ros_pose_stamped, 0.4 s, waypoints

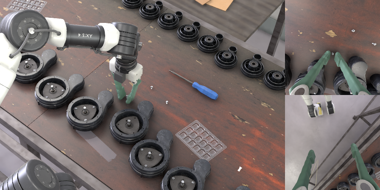R 424 86 196, 0 0 -100, 0 100 0, 124. L 606 673 17, 0 0 -100, 77 -64 0, 15. Camera 503 -343 1241, 10 64 -77, 99 -12 3
right_pose: {position: {x: 0.4244, y: 0.0856, z: 0.1956}, orientation: {x: 0.000, y: 1.000, z: 0.000, w: 0.001}}
right_gripper: {position: 0.1240}
left_pose: {position: {x: 0.6062, y: 0.6735, z: 0.0170}, orientation: {x: -0.905, y: -0.425, z: -0.001, w: 0.000}}
left_gripper: {position: 0.0154}

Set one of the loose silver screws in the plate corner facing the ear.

right_pose: {position: {x: 0.4246, y: 0.0855, z: 0.1954}, orientation: {x: 0.000, y: 1.000, z: 0.000, w: 0.001}}
left_pose: {position: {x: 0.6056, y: 0.6735, z: 0.0146}, orientation: {x: -0.905, y: -0.426, z: 0.002, w: -0.002}}
